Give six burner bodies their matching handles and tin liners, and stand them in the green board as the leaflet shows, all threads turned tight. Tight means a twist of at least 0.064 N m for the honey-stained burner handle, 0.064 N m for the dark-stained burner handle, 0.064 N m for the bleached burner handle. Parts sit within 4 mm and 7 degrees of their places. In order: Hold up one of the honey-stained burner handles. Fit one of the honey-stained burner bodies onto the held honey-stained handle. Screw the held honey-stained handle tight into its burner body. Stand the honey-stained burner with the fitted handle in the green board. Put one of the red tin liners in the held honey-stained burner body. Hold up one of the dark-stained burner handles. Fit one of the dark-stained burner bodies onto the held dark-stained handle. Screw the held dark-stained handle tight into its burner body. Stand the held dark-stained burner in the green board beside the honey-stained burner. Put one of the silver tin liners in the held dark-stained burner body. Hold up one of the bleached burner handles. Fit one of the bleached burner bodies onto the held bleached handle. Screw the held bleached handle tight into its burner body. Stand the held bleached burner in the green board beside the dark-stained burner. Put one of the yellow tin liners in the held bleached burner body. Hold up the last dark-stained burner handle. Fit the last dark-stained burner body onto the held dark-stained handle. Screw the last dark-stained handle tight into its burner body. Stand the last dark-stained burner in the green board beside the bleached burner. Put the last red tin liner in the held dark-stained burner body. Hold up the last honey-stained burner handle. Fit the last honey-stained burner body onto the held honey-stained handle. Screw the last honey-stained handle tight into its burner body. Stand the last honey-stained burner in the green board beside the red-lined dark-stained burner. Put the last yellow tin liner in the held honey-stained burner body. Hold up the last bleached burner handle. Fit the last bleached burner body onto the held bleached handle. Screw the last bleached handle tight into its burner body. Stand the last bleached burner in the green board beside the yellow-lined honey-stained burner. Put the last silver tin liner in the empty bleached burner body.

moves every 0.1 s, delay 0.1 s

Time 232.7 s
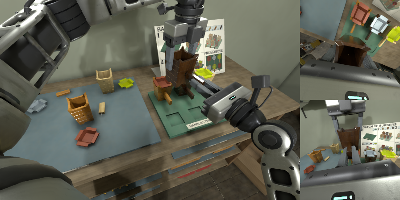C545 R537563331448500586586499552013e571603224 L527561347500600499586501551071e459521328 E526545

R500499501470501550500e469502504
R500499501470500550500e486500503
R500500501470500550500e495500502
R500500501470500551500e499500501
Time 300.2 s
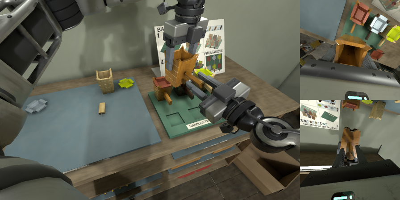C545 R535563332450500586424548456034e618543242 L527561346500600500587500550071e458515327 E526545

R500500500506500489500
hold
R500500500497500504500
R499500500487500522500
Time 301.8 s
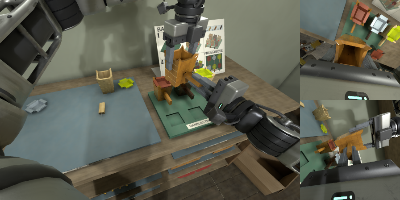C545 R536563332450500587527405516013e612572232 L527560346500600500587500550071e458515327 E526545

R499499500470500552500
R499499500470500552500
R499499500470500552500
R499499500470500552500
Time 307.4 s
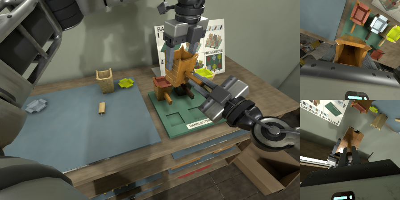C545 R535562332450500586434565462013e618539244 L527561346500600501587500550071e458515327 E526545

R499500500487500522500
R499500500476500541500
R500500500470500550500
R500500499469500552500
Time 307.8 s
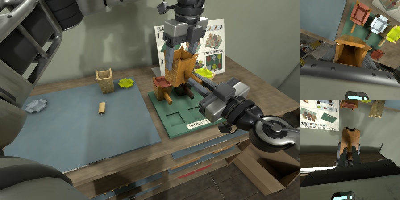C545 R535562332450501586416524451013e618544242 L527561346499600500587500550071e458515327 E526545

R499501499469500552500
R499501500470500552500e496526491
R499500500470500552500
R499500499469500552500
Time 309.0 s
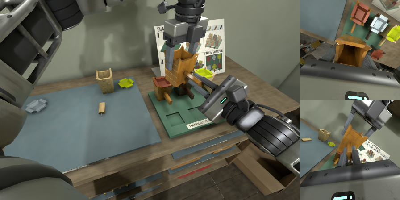C545 R535563332450501587567437539013e609577231 L527560346499600500587500550071e458515327 E526545

R498499500470500552500
R498499500470500552500
R499499500470500552500
R499499500470500552500
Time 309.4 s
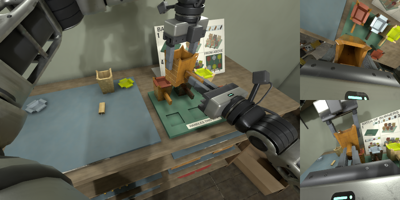C545 R535562332450501586582532547013e598589228 L527560346500600500587500550071e458515327 E526545

R499499500470500552500
R499499500470500552500
R499500500470500552500
R499500500470501552500
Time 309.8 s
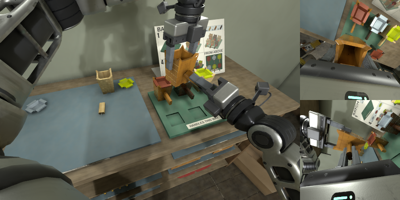C545 R535562332449501586539590521013e587596226 L527560346500600500586500550071e458515327 E526545

R499500500470501552500e457515499
R499499500470500552500
R499500500470500552500
R499500500472500549500
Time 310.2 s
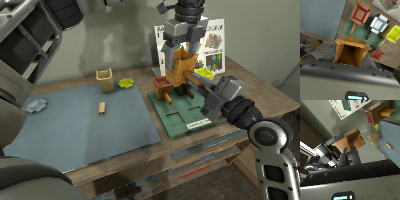C545 R535562332449501586464591478013e569603226 L527560346500600500586500550071e458515327 E526545

R499500500482500531500
hold
hold
R500500500500500500500
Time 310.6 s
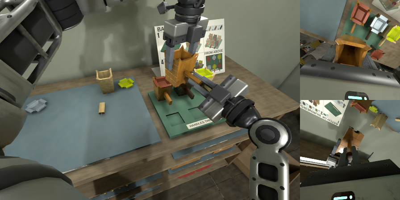C545 R535562332450501586435565461013e556604226 L527560346499600500587500550071e458515327 E526545

hold
hold
R499500500500499500521
hold
R500500500
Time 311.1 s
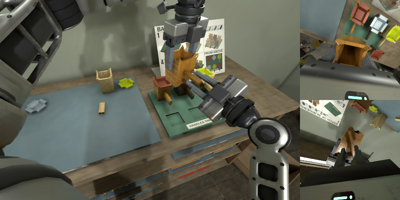C545 R535562332449501586434564461034e556604227 L527560346500600500587500550071e458515327 E526545

hold
R501500500502500496500
R500500500513500478500
R500500500525500459500
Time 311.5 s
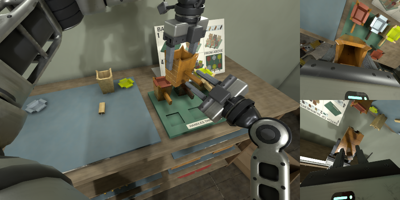C545 R535562332449501586439570463034e557604227 L527560346500600500587500550071e458515327 E526545

R501500500530500450500
R500500500530499448500
R500500499530499448500
R500500499531499448500
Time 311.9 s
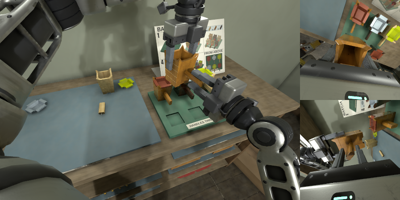C545 R535562332449501586505600502034e574601226 L527560346500600500587500550071e458515327 E526545

R500500500531499448500
R500500500531499448500
R500500500531499449500
R500500500530499449500
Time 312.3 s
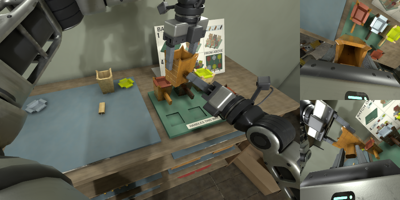C545 R535562332449501586570558541034e592593227 L527560346500600500587500550071e458515327 E526545

R500500500530500448500
R500500500531500448500
R500500499531499449500
R500500500530499449500
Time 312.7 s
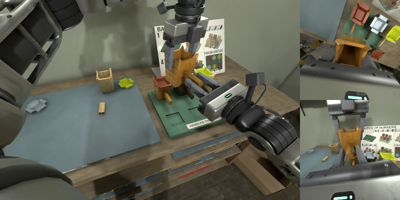C545 R535562332449500586583473549034e603584229 L527560346500600500587500550071e458515327 E526545

R500500500530500448500
R500500500530500448500
R500500500530499448500
R500500500531499449500
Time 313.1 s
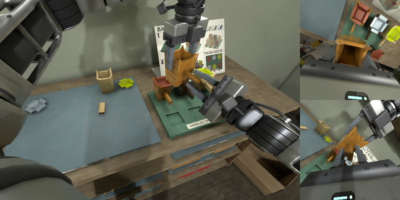C545 R535562332449501586533408520034e610574232 L527560346500600500587500550071e458515327 E526545

R500500500531499449500
R500500500530500448500
R500499500530500448500
R500500500531499449500
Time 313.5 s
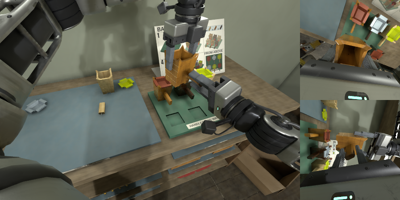C545 R535562332449501586458412476034e615565235 L527560346500600500587500550071e458515327 E526545

R500500500531499449500
R500500500530500448500e506469511
R500500500530500448500
R500500500530499448500
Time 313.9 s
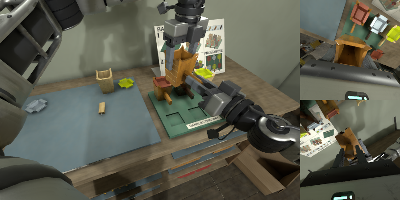C545 R535562332449501586415483450034e618554239 L527560346500600500587500550071e458515327 E526545

R500500500530499449500
R500499500529499452466e498468512
R500500500518500470500
R500500500506500489500
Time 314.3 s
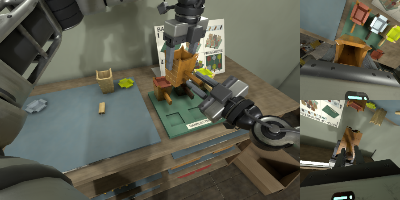C545 R535562332449500586432561460013e618541243 L527561346500600500587500550071e458515327 E526545

hold
R500500500497500504500
R500500500487500522500
R500501500476500541500
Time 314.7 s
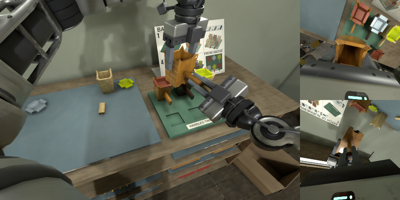C545 R535562332449501586431559459013e618539244 L527561346500600500587500550071e458515327 E526545

R500501500470500550500
R499501499469500552500
R499500499469500552500
R499500499469500552500
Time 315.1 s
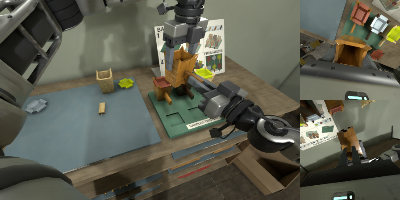C545 R535563332450500586418468452013e618555238 L527561346499600500587500550071e458515327 E526545

R499500499469499552500
R498500499469499552500
R498500499469499552500
R498500499469499552500
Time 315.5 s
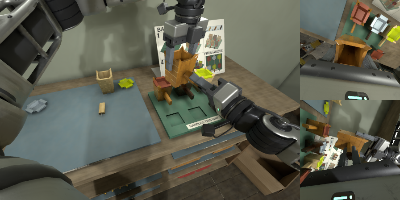C545 R535563333450501587471406484013e615566235 L527561346499600500586501550071e458515327 E526545

R498500499469499552500
R497500499470499552500
R497499499470499552500
R498499499470499552500
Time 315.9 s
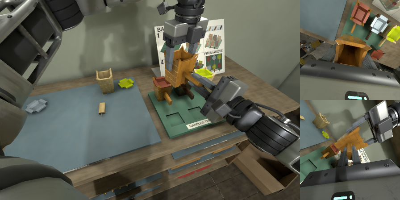C545 R535563333450501587536410522013e611573232 L527561346499600500587501550071e458515327 E526545

R498499499470499552500
R498499499470499552500
R498499500470500553500
R498499500470500553500
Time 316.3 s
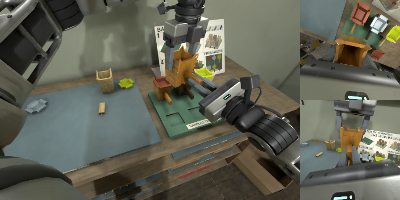C545 R535563332450501586584477549013e605581230 L527561346499600500587500550071e458515327 E526545

R498499500470500552500e479521496
R499499500470500552500
R499499500470500552500
R499499500470500552500
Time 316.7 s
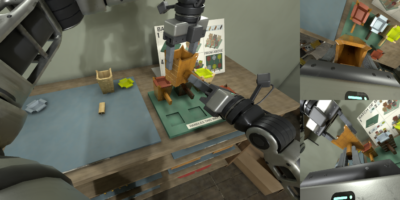C545 R535562333449501586568562539013e595591228 L527560346500600500587500550071e458515327 E526545

R499499500470500552500
R499499500470500552500
R499500500470500552500
R499500500470500552500
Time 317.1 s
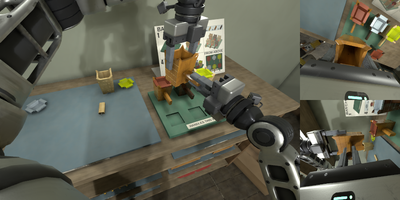C545 R535562332449501586501600499013e578600226 L527560346500600500586500550071e458515327 E526545

R499500500470500552500
R499500500471500548500
R500500500482500530500
R500500500494500511500
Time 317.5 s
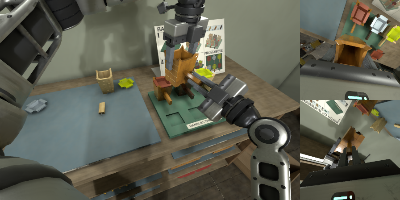C545 R535562333449501586437568462013e559604227 L527560346499600500586500550071e458515327 E526545

R500500500499500502500
hold
hold
R499500500500499499521
hold
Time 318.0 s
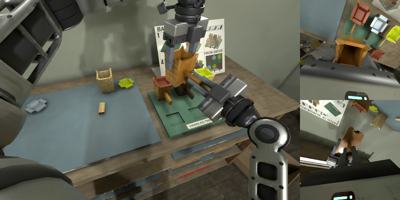C545 R535562333449501586434564461013e556604227 L527560346500600500587500550071e458515327 E526545

R500500500500500500500
hold
R500500500502500497500
R500500500513500478500
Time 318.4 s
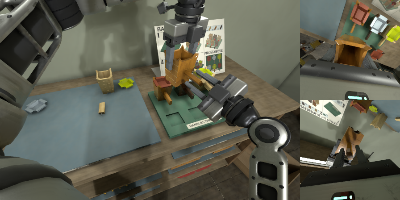C545 R535562333449501586434564461034e556604227 L527560346500600500587500550071e458515327 E526545

R500500500524499459500
R500500499530499450500
R500500500531499448500
R500500500531500448500
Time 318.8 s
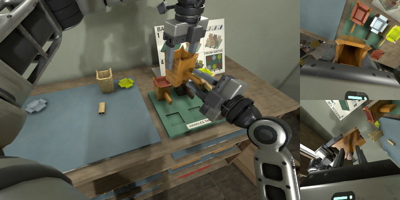C545 R534562333449501586485598490034e574601226 L527560346500600500587500550071e458515327 E526545

R500500500531500448500
R500500499531499448500
R500500500531499448500
R500500500530499448500
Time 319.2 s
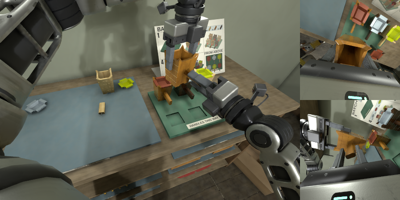C545 R534562333449501586550582529034e587596227 L527560346500600500587500550071e458515327 E526545

R500500500530499448500
R500500500531499448500
R500501500531499448500
R500500500531500449500
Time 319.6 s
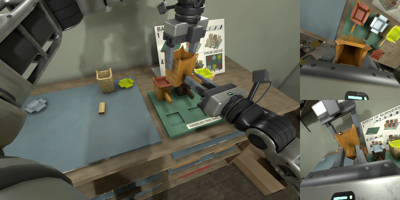C545 R535562333449501586586506551034e601586229 L527560346500600500587500550071e458515327 E526545

R500500500530500449500
R500500499530499448500
R500500499530499448500
R500500500531499449500
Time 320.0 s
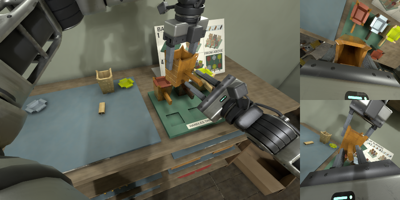C545 R535562333449501586557426535034e609576232 L527560346500600500587500550071e458515327 E526545

R500500500531499449500
R500500500530500448500
R500500500530500448500
R500500500531499449500
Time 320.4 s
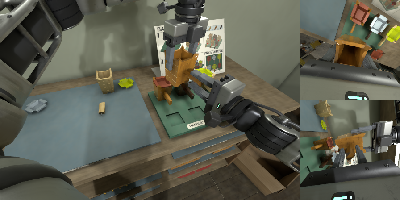C545 R534562333449501586476404487034e615565235 L527560346500600500587500550071e458515327 E526545

R500500500531499449500
R500500500530499448500
R500499500530500448500e506467512
R500500500531500449500
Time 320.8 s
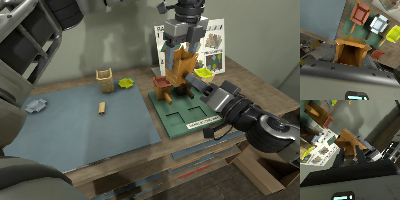C545 R534563333449501586425451456034e617557238 L527560346500600500587500550071e458515327 E526545

R500500500531499449500
R500500500530499448500
R500500500528499452466
R500500500518500470500e498479508
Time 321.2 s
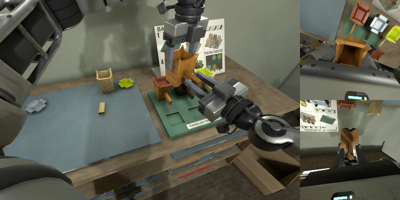C545 R535562332449501586425548455033e618541244 L527560346500600500587500550071e458515327 E526545

R500500501506500489500
R499500500
R499500500497500504500
R499500500487500522500
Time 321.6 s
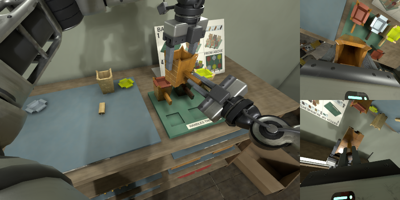C545 R535563333449501586435565461013e618539245 L527561346500600500587500550071e458515327 E526545

R499500500476500541500
R499500500470500550500
R499500499469500552500
R499500499469500552500
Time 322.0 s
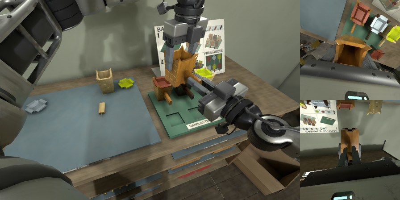C545 R535562333449500586414502449013e618551240 L527561346500600500587500550071e458515327 E526545

R499501500469500552500
R498501500469500552500
R498500500469499552500
R498500499469499552500
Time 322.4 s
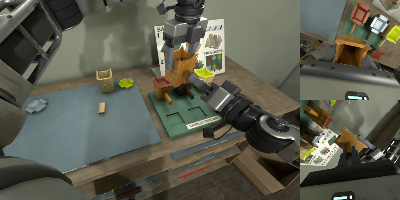C545 R535563333450500587445423468013e615563236 L527561346499600500587500550071e458515327 E526545

R498500499469499552500
R498500499469499552500
R498500500469499553500
R498500500469500553500
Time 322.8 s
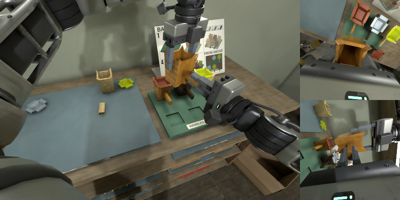C545 R535563333450501586517402511013e611573233 L527561346499600500586501550071e458515327 E526545

R498500499469500552500
R498499499469499552500
R498500500470499552500
R498500500470500552500e484519495
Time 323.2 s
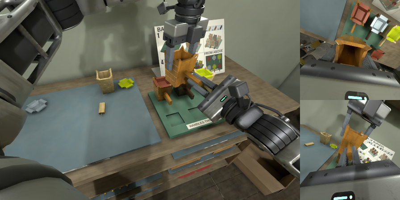C545 R535563333450501586572446543013e607579231 L527561346499600500587500550071e458515327 E526545

R498500500469500552500
R498499500469500553500
R498500500469500553500
R498500500470500552500
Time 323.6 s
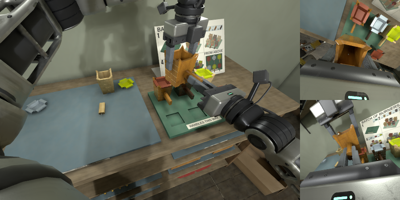C545 R535563333450501586582532547013e598588228 L527561346499600500587500550071e458515327 E526545

R498500500470500552500
R498500500470500552500
R498500500469500552500
R498500500469500552500
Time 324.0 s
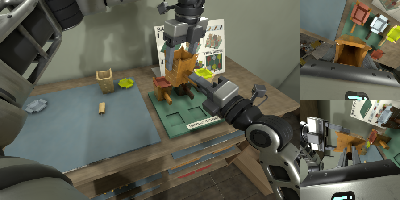C545 R535563333450501586530594517013e582598226 L527561346499600500587500550071e458515327 E526545

R498500500470500552500
R498500500470500552500
R499500500471500549500e465504503
R498500500482499531500
